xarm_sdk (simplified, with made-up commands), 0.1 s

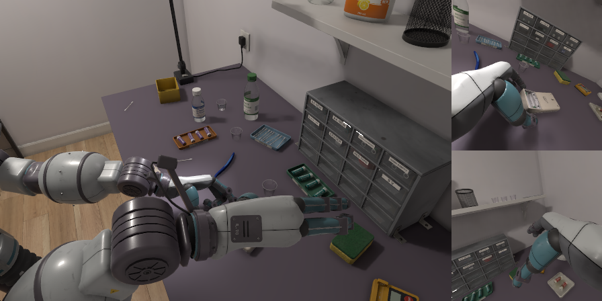R 610 -223 299, 70 41 -59, 68 -63 37, 119, tips 21 -14 152, 30 130 154, 6 130 155. L 539 5 26, 40 -71 -57, -87 -49 0, 54, tips 21 -7 153, 22 -109 155, 9 -54 92. Camera 412 -498 703, 21 73 -65, 95 -31 -3
right.set_servo_cartesian([610.2, -223.0, 298.9, 147.6, -45.7, 71.9])
right.set_gripper_position(850)
right.move_thumb(21.3, -13.6, 151.9)
right.move_index(29.9, 129.6, 153.6)
right.move_middle(5.8, 130.3, 154.5)
left.set_servo_cartesian([539.1, 5.4, 26.1, 179.6, -55.1, -60.1])
left.set_gripper_position(383)
left.move_thumb(21.2, -7.2, 153.1)
left.move_index(21.8, -108.5, 154.6)
left.move_middle(8.6, -54.1, 91.8)

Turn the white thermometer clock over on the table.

right.set_servo_cartesian([610.2, -222.6, 299.4, 147.5, -45.8, 71.9])
right.move_thumb(21.2, -13.5, 151.9)
right.move_index(30.0, 129.5, 153.6)
right.move_middle(5.7, 130.2, 154.5)
left.set_servo_cartesian([535.1, 12.6, 41.1, 179.6, -55.2, -60.1])
left.set_gripper_position(379)
left.move_thumb(21.3, -7.3, 153.2)
left.move_index(21.7, -108.2, 154.6)
left.move_middle(8.6, -53.9, 93.1)
